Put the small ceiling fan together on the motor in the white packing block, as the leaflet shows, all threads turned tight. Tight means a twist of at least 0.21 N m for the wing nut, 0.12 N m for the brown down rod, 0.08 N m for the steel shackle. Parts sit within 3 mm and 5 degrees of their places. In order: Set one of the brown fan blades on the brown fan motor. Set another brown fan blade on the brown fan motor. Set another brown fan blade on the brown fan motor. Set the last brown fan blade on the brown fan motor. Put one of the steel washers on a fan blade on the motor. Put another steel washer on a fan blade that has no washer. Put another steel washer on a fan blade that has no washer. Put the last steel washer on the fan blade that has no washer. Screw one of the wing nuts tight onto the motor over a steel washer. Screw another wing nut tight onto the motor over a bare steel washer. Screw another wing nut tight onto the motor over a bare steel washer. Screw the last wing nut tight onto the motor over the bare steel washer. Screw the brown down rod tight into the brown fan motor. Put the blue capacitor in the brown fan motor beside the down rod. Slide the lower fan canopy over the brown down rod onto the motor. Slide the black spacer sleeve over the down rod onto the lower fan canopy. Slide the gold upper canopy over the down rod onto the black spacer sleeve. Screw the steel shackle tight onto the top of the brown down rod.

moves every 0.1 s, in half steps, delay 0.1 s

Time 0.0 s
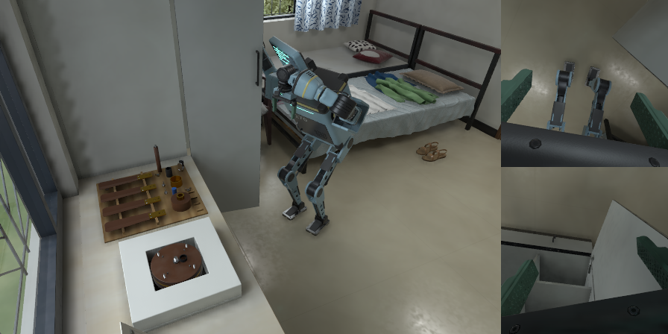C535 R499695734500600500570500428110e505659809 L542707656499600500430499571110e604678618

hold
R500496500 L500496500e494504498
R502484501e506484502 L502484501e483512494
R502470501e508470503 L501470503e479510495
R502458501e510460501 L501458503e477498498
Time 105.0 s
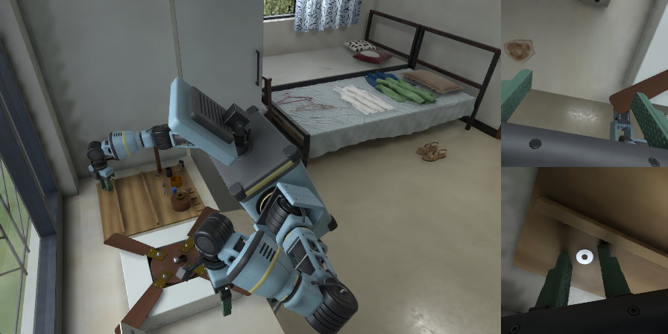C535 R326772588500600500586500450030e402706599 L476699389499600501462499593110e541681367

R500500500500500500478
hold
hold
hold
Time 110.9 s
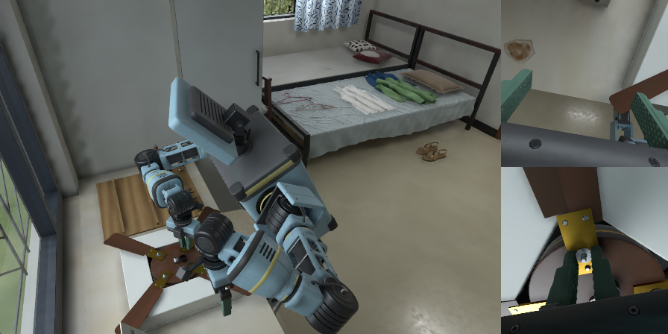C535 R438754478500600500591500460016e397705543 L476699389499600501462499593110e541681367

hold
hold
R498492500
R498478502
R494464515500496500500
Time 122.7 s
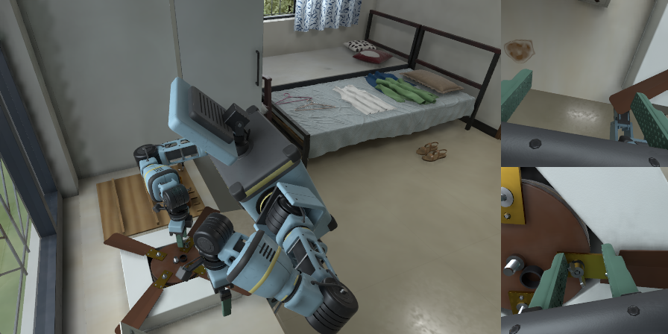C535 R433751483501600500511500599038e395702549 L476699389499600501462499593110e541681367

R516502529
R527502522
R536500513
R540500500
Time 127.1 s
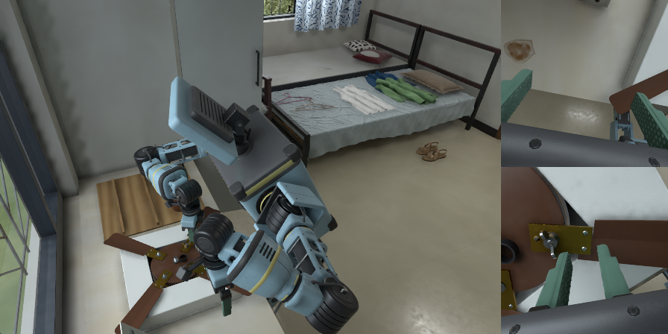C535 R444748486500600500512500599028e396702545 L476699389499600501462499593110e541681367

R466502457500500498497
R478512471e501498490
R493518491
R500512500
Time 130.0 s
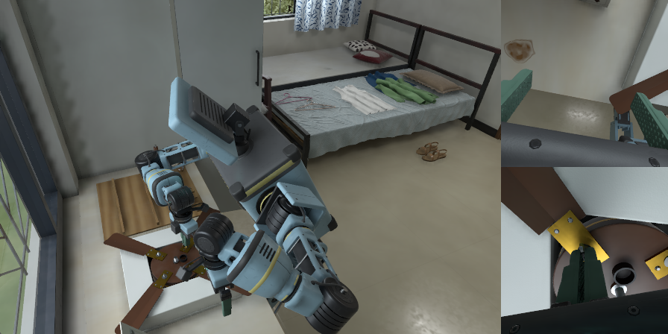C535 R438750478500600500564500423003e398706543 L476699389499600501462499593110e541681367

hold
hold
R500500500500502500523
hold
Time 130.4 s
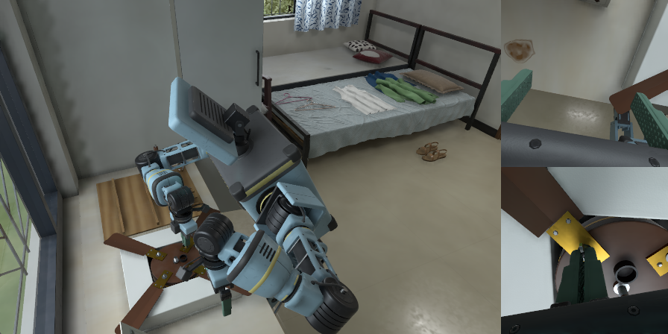C535 R438750478500600500561500421003e398706543 L476699389499600501462499593110e541681367

hold
R500500500500500500500
R500498500
R498486502e494472501
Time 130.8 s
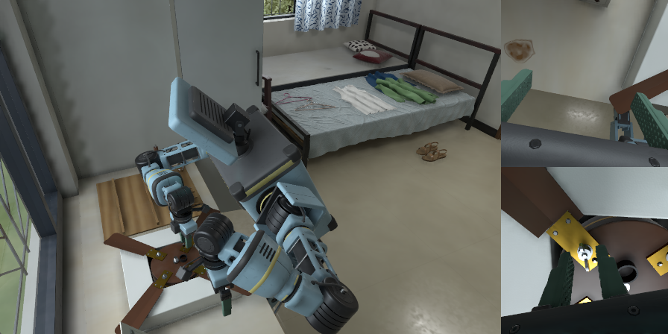C535 R438750478500600500561500420026e398706543 L476699389499600501462499593110e541681367

R495474509500498500500e488450510
R488464531500492500500e485454532
R480464556500484500500
R468478582500476500500
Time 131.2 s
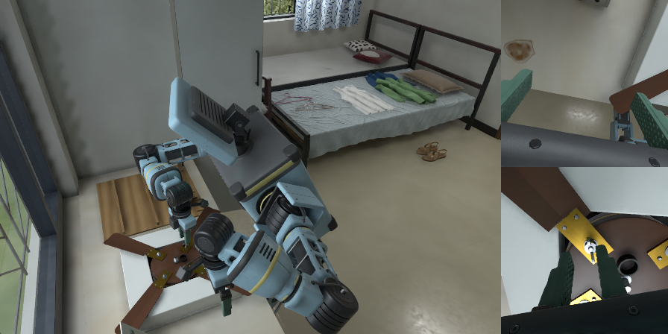C535 R437745481500600500563500422026e396698546 L476699389499600501462499593110e541681367

R459496603500472498500
R453508612502470498500
R452512610502468500503
R444512605500466500500
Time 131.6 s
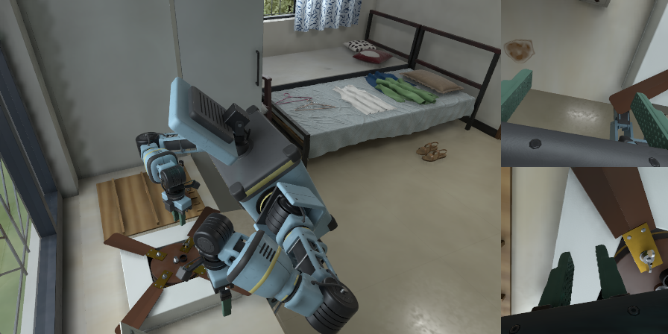C535 R428743502500600499577500436026e393698570 L476699389499600501462499593110e541681367

R439512600500468498500
R437512602502470498500e548490630
R440512605502470500500e559484624
R448512608500468500500
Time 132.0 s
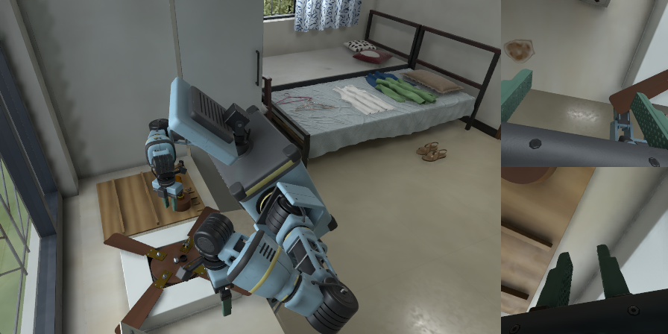C535 R415746525500600499590499457029e401698601 L476699389499600501462499593110e541681367

R456514611500468500500
R465514614500470500500
R475514616500470500500
R477516616500468500500
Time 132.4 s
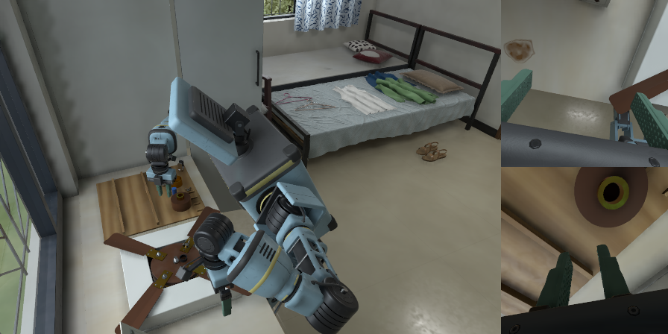C535 R405749550500600499598500479029e419695626 L476699389499600501462499593110e541681367

R475520616500468500500
R467522614502468500500
R460526607502468500500
R463534592500472500500
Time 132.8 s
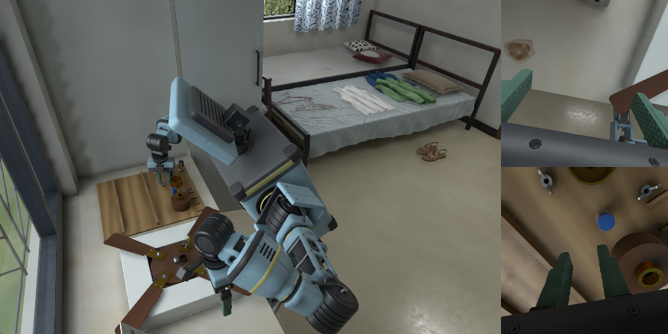C535 R399753576500600500600500502029e440690641 L476699389499600501462499593110e541681367

R469538574500478500500
R481532546500488500500
R493524521500494500500
R497512506
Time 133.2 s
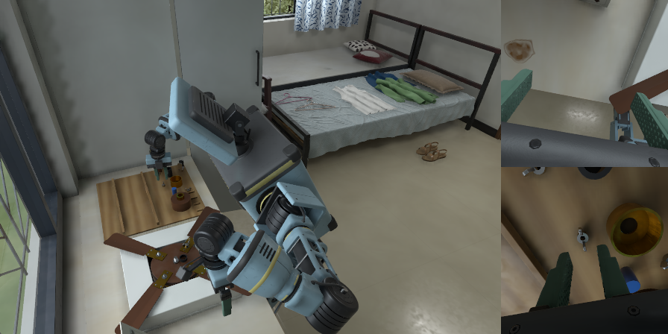C535 R393760592501600500598499518029e447687644 L476699389499600501462499593110e541681367

hold
hold
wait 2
R500500498
R501500496
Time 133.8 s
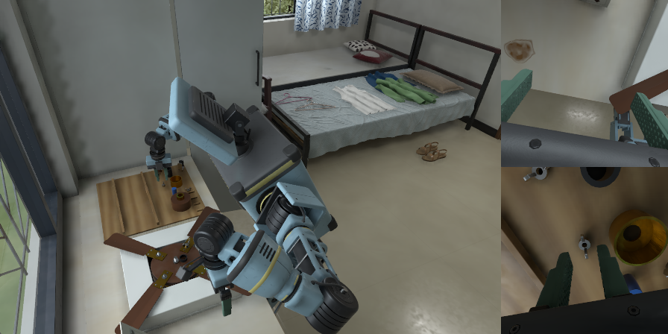C535 R393762593501600500598500519029e447688644 L476699389499600501462499593110e541681367

hold
hold
hold
R500508502500502500500
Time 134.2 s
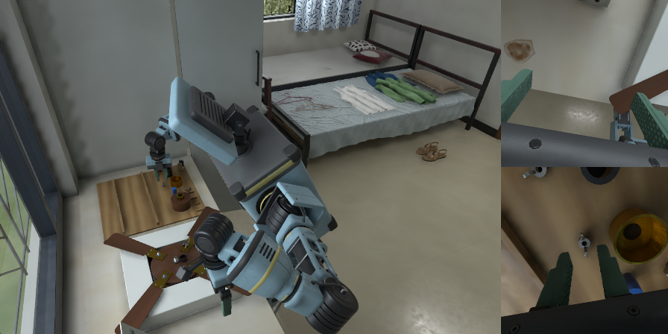C535 R393762593500600500598500519029e447688643 L476699389499600501462499593110e541681367

R500516502500502500497
R500526502500504500500
R502534502502504502497
R502534502502504502500
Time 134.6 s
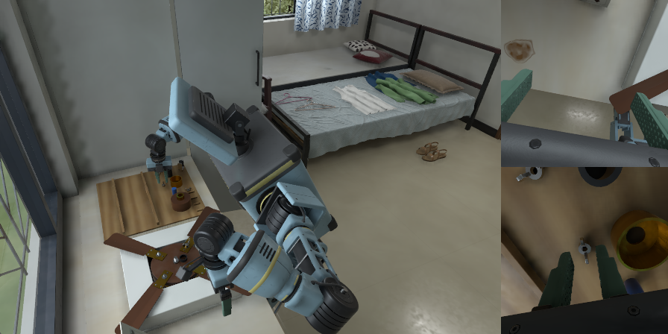C535 R393766593500600500599500517025e446688643 L476699389499600501462499593110e541681367

R500528500
R500520500
R500510500
hold
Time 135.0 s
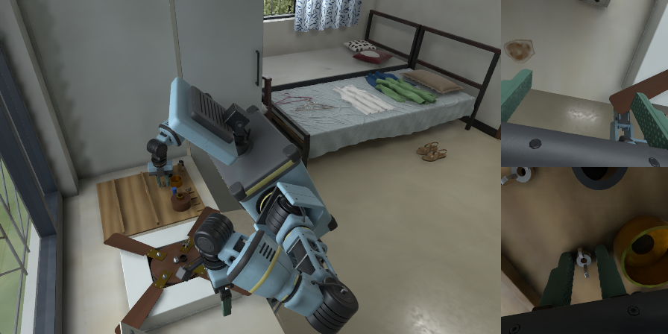C535 R393771593500600500599500516025e445689643 L476699389499600501462499593110e541681367

hold
R500502500500500500481
hold
hold
hold
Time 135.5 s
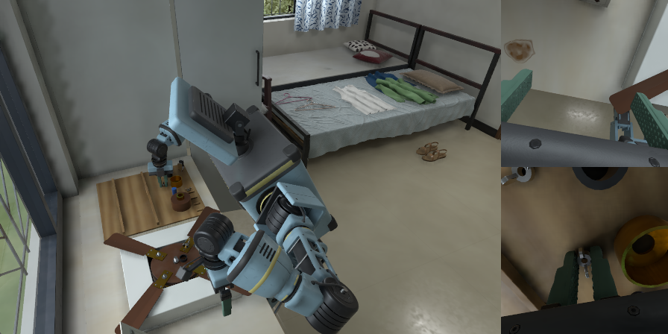C535 R393771593499600500599501516014e445689643 L476699389499600501462499593110e541681367

hold
hold
R501492492500496498500
R503478480500490498500
R507462452498476500500
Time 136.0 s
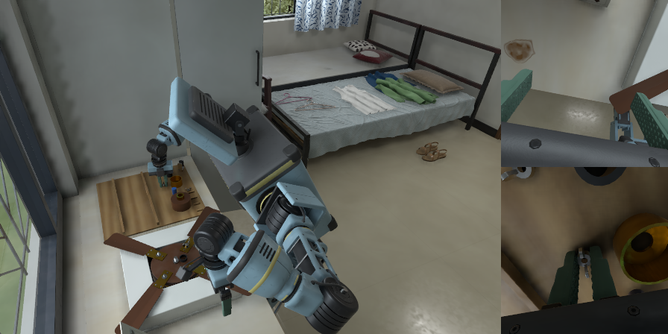C535 R393770592500600500598500518014e445689643 L476699389499600501462499593110e541681367

R515452425498462498500
R518452404500450498500
R518460387500442500500
R521468380500438500500e413522445
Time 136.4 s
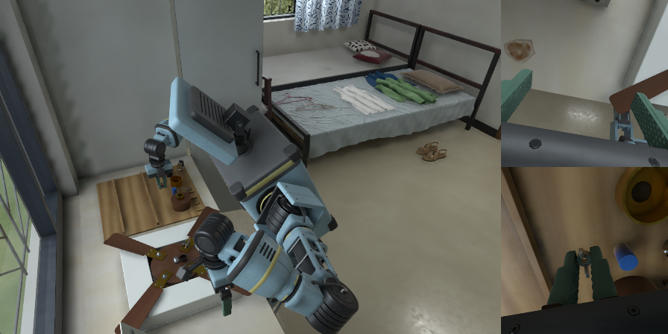C535 R396760574501600500588499548014e438692639 L476699389499600501462499593110e541681367

R521476380500438500500
R520478378500438500500
R522482376500438500500
R522482376500438500500e413510392
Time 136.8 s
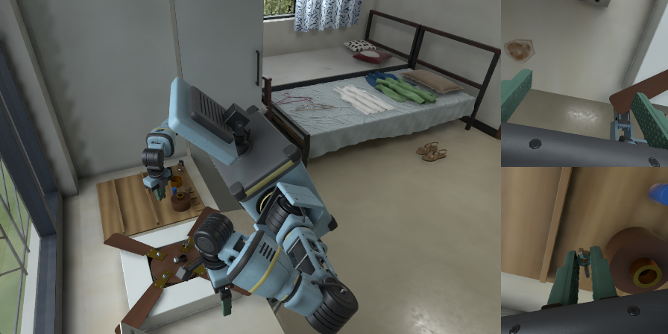C535 R401755547501600501556499583014e418697625 L476699389499600500462499593110e541681367

R522482376500438500500e422506384
R522480376500438500500e433506377
R522482376498438500500e446504373
R522482376498436500500e458498371
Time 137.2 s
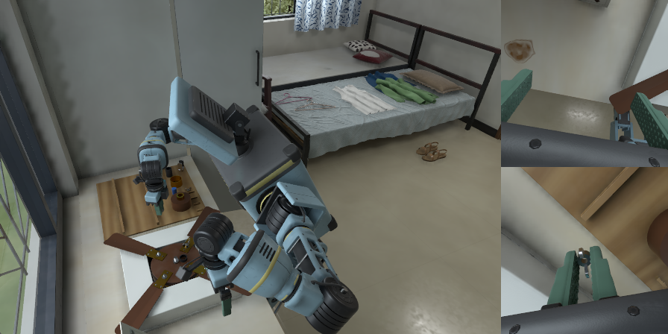C535 R406751520500600501512499599014e400699599 L476699389499600500462499593110e541681367

R522482376500436500500e469492368
R522482376500438500500
R522484378500438500500
R521484382498440500500
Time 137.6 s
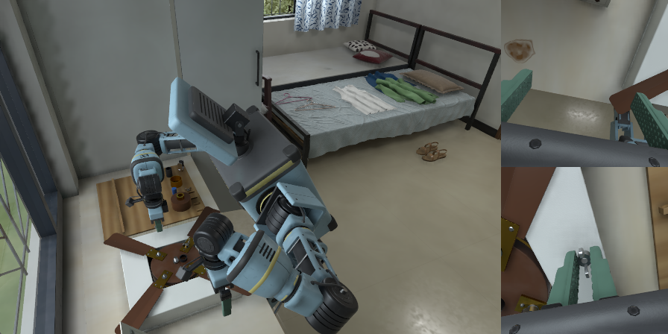C535 R411747492500600502465499594014e393698569 L476699389499600500462499593110e541681367

R520488392498446500500
R514498419498460500500
R507506449498474500500
R503510476498488500500
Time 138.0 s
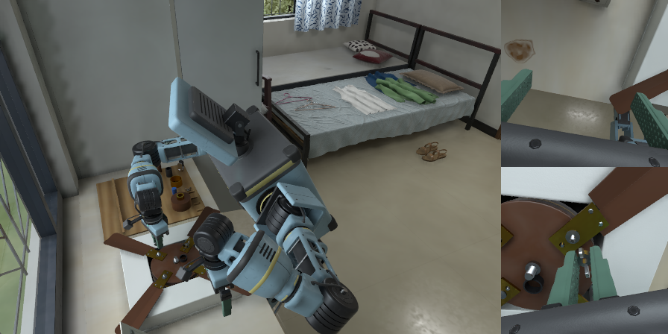C535 R414746471500600501434499575014e395696546 L476699389499600501462499593110e541681367

R501510494
hold
R498502500
hold
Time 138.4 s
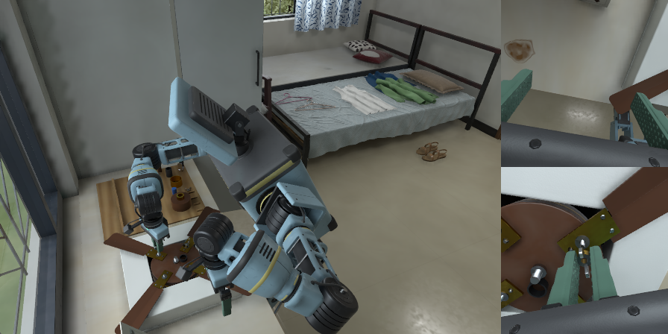C535 R414747470500600500431500573014e396697544 L476699389499600501462499593110e541681367

hold
hold
hold
R500500502
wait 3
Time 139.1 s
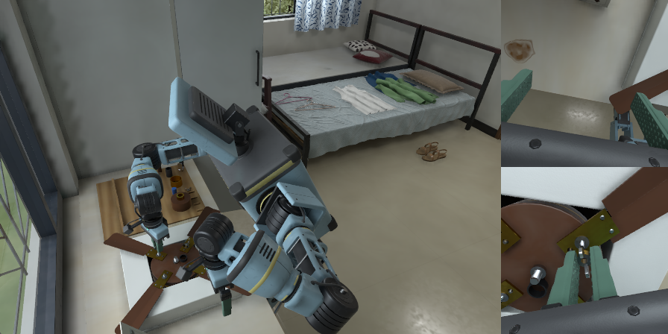C535 R414747470500600500432500573014e396697544 L476699389499600501462499593110e541681367

R500502500
R498504498
R497506495
R497506495
R498508498
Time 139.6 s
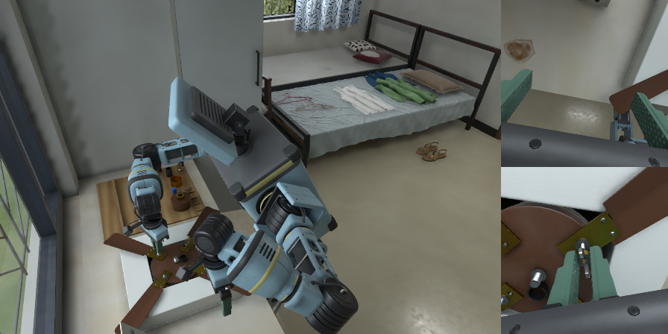C535 R414748469500600500432500573014e396698543 L476699389499600501462499593110e541681367

R500510500e500496498
R500510500
R500508500
R500508500
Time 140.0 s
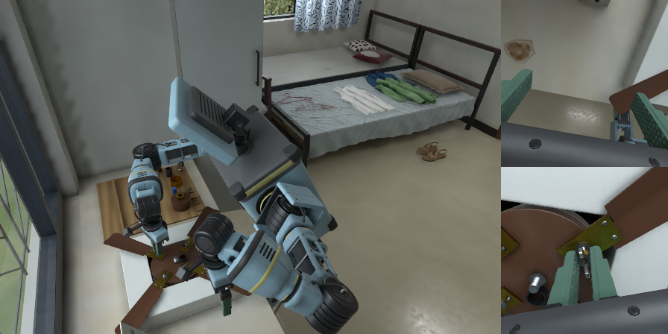C535 R414750469500600500432500573014e396698543 L476699389499600501462499593110e541681367

R500510500
R500514500
R500500500
hold
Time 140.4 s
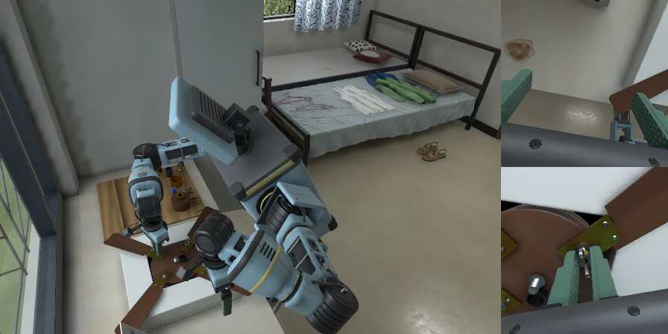C535 R414750469500600500432500573014e396698543 L476699389499600501462499593110e541681367

hold
hold
hold
hold
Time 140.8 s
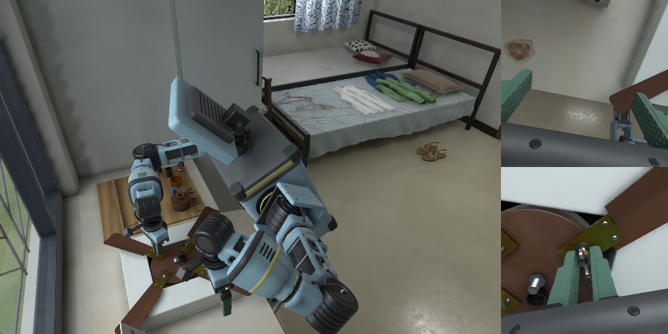C535 R414750469500600500432500573014e396698543 L476699389499600501462499593110e541681367

hold
R500502500
R500506500
R500510500
R500510502
hold
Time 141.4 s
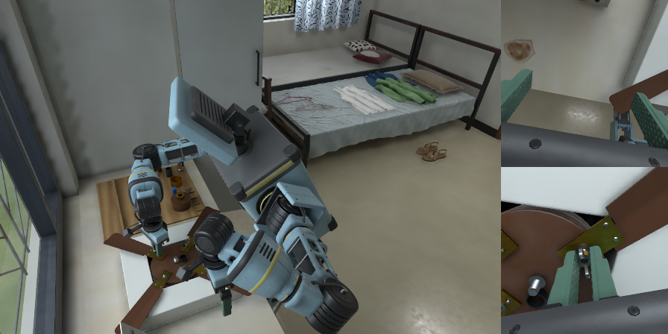C535 R414751469500600500432500573014e396699543 L476699389499600501462499593110e541681367

hold
R500500502500534502500
R500502502500570502500
R500500502500584500500
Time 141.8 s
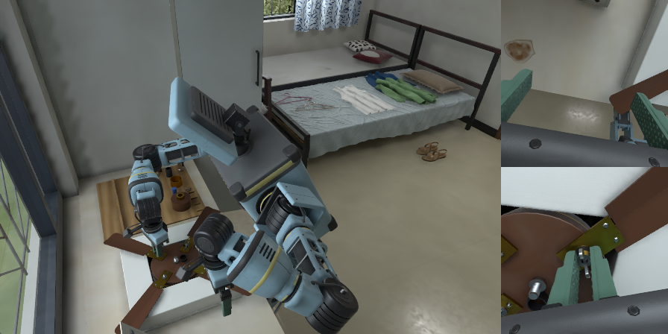C535 R414752469500600500439500579014e396699543 L476699389499600501462499593110e541681367

R502500502500586500500
R500500502500586500500e500502498
R500500502500580500524
R500500502502550500500
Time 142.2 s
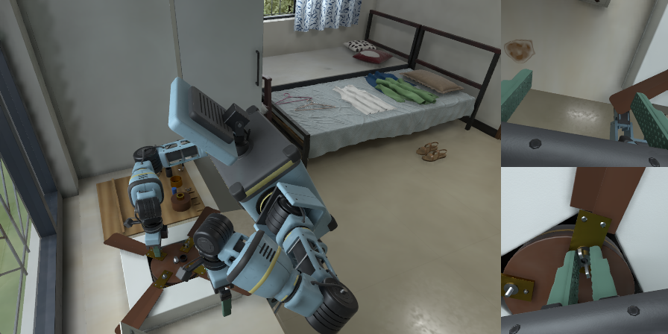C535 R414752469500600500498500600014e397701543 L476699389499600501462499593110e541681367

hold
hold
R500498500500500500500
R495492505
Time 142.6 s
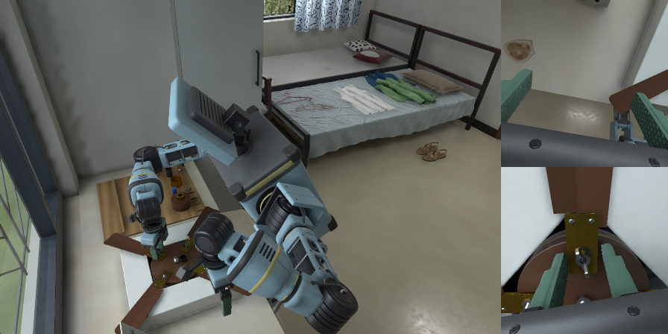C535 R414752469500600501520499598038e397701543 L476699389499600501462499593110e541681367

R490486513
R483490520
R478496523
R484500528
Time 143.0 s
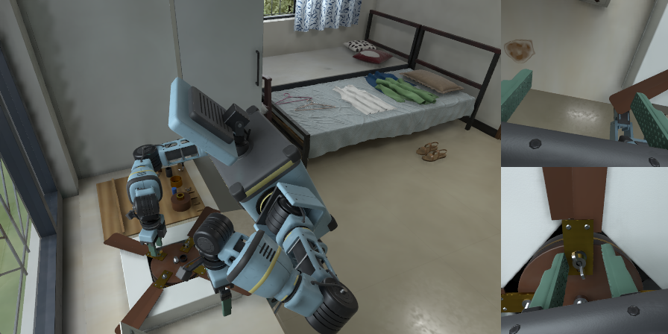C535 R412750471500600501520499598038e396700546 L476699389499600501462499593110e541681367

R496500530
R510502530
R523502526
R534500513
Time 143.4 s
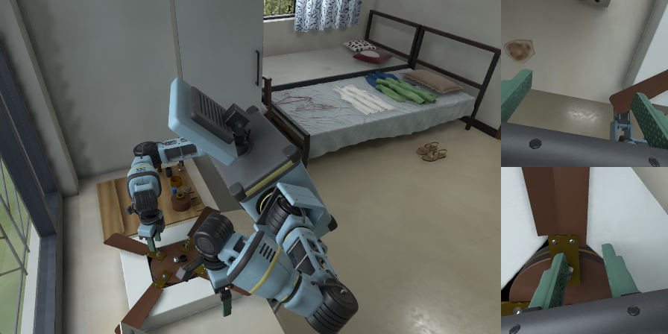C535 R410750477500600500520500598038e395701552 L476699389499600501462499593110e541681367

R538500501
R540500490500500500500
R535500479
R520500473
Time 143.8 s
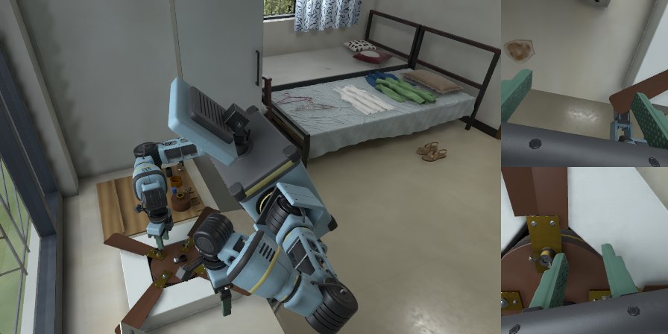C535 R418750478500600501520499598038e395702551 L476699389499600501462499593110e541681367

R507500469
R492500471
R480500473
R468500483e501490496
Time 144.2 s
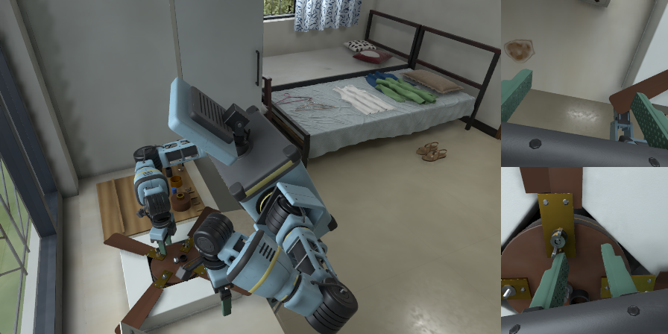C535 R420750472500600501521499598037e396702544 L476699389499600501462499593110e541681367

R462500495
R460500508
R463500519
R474500527
